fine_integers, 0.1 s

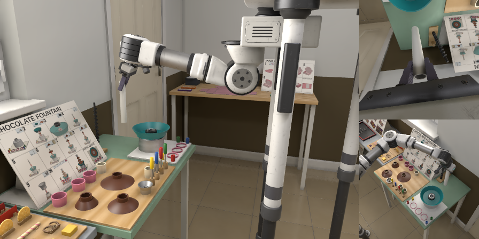R 813 -308 303, 42 4 -91, -10 99 0, 27. Base. Camera 176 947 562, 26 -92 -29, -96 -27 0
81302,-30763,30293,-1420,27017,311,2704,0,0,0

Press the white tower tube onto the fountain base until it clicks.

76108,-31043,31744,-1518,27132,348,1418,0,0,0
